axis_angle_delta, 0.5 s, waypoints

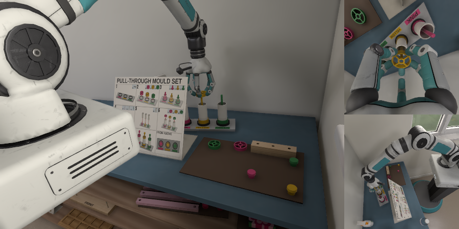R 698 183 165, 0 0 -100, 91 42 0, 41, tips 0 -29 146, 26 -9 146, 17 23 146, -17 24 146, -28 -9 146. Base. Camera -2 -375 495, 61 67 -42, 68 -72 -13

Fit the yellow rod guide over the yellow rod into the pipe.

position: 0.0 0.1 -1.5; rotation: 0.16 -0.28 0.95 0.6; gripper: 2.7; thumb: 0.0 0.7 -0.3; index: -1.0 0.4 -0.5; middle: -0.6 -0.8 -0.4; ring: 0.6 -1.1 -0.6; little: 1.0 0.3 -0.4
base: 0.0 0.0 0.0
